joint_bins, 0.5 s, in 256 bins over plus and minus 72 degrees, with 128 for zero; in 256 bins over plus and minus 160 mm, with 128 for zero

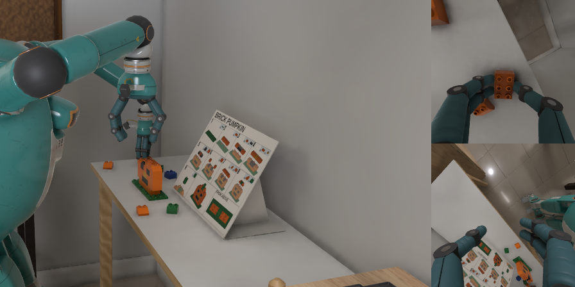R joints 85 96 -49 126 113 -98 -103, 337 -308 326, 1 1 -100, -92 39 -1, 56, tips 0 -37 146, 12 36 147, -12 36 147. L joints 65 85 -84 80 -80 57 76, 429 529 23, -1 0 -100, 37 93 0, 29, tips 0 24 146, 12 -21 148, -12 -22 147. Torso joints 469. Base. Camera 234 -1679 681, 20 94 -26, 98 -19 4

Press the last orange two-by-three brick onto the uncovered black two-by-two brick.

128 128 128 128 128 128 128 114 128 128 128 128 128 128 128 128 128 130 130 129 132 127 130 129 26 128 123 127 128 131 127 128 132 127 128 128 128 128
